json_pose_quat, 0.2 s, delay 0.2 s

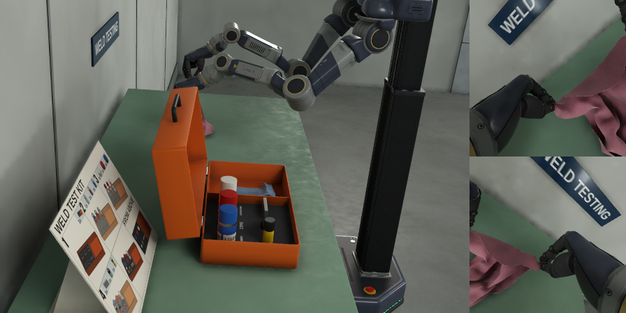R 677 -118 176, 16 -1 -99, 99 -6 16, 0, tips 15 35 125, 24 47 125, 6 50 127, -10 43 56, -22 41 51. L 699 77 124, 23 -3 -97, -97 11 -23, 0, tips 15 -40 125, 23 -48 125, 7 -48 126, -10 -43 56, -22 -42 51. Base. Camera 555 2125 837, -3 -92 -40, -100 0 7
{"right": {"position": [0.677, -0.118, 0.176], "rotation": [0.058, 0.725, 0.684, 0.057], "gripper": 0.000, "thumb": [0.015, 0.035, 0.125], "index": [0.024, 0.047, 0.125], "middle": [0.006, 0.050, 0.127], "ring": [-0.010, 0.043, 0.056], "little": [-0.022, 0.041, 0.051]}, "left": {"position": [0.699, 0.077, 0.124], "rotation": [0.076, -0.663, 0.740, -0.087], "gripper": 0.000, "thumb": [0.015, -0.040, 0.125], "index": [0.023, -0.048, 0.125], "middle": [0.007, -0.048, 0.126], "ring": [-0.010, -0.043, 0.056], "little": [-0.022, -0.042, 0.051]}, "base": [0.000, 0.000, 0.000]}

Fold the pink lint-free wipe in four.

{"right": {"position": [0.676, -0.119, 0.187], "rotation": [0.067, 0.717, 0.691, 0.063], "thumb": [0.019, 0.069, 0.111], "index": [0.019, 0.034, 0.119], "middle": [0.004, 0.034, 0.117], "little": [-0.021, 0.041, 0.051]}, "left": {"position": [0.684, 0.099, 0.167], "rotation": [0.082, -0.677, 0.727, -0.086], "thumb": [0.018, -0.072, 0.110], "index": [0.019, -0.033, 0.118], "middle": [0.004, -0.033, 0.117], "little": [-0.021, -0.041, 0.051]}}
